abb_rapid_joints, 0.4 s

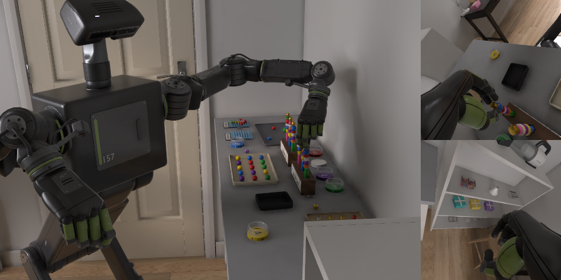R joints 80 80 -55 132 81 -82 43, 389 -284 239, 0 1 -100, 99 16 1, 13, tips 17 27 106, 18 67 107, 7 44 74, -10 40 66, -21 39 60. L joints 70 102 -71 85 131 -91 -91, 284 534 161, 0 0 -100, -27 96 0, 14, tips 15 -32 124, 24 -61 125, 6 -62 125, -10 -40 65, -21 -39 59. Torso joints 372. Base. Camera 1013 -620 660, -66 67 -34, 72 69 -4
T_ROB_R: MoveAbsJ [80.3,80.1,-55.2,131.9,80.8,-82.0,42.5], vmax, fine, tool0;
T_ROB_R: g_MoveTo 12.9;
T_ROB_R: Set_thumb [17.2,27.2,106.5];
T_ROB_R: Set_index [17.5,66.6,107.5];
T_ROB_R: Set_middle [6.6,43.7,74.1];
T_ROB_R: Set_ring [-9.6,40.0,65.9];
T_ROB_R: Set_little [-21.4,38.5,59.9];
T_ROB_L: MoveAbsJ [70.5,102.3,-70.7,84.8,130.8,-91.2,-90.7], vmax, fine, tool0;
T_ROB_L: g_MoveTo 13.7;
T_ROB_L: Set_thumb [15.5,-32.5,123.8];
T_ROB_L: Set_index [23.6,-60.5,125.4];
T_ROB_L: Set_middle [5.9,-61.9,125.1];
T_ROB_L: Set_ring [-9.7,-40.3,65.5];
T_ROB_L: Set_little [-21.1,-39.2,59.0];
Set_torso [372.4];
Set_base [0.0,0.0,0.0];

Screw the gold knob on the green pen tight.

T_ROB_R: g_MoveTo 13.1;
T_ROB_R: Set_thumb [17.1,26.6,106.4];
T_ROB_R: Set_index [17.5,66.6,107.4];
T_ROB_R: Set_middle [6.6,43.8,73.6];
T_ROB_R: Set_ring [-9.6,40.6,65.4];
T_ROB_R: Set_little [-21.3,38.6,59.9];
T_ROB_L: MoveAbsJ [70.5,102.3,-70.7,84.7,130.8,-91.2,-90.8], vmax, fine, tool0;
T_ROB_L: g_MoveTo 3.9;
T_ROB_L: Set_thumb [15.5,-34.9,123.8];
T_ROB_L: Set_index [23.6,-53.1,125.5];
T_ROB_L: Set_middle [5.8,-54.6,125.2];
T_ROB_L: Set_ring [-9.7,-40.4,66.5];
T_ROB_L: Set_little [-21.6,-39.2,59.6];
Set_base [-0.1,0.1,0.0];
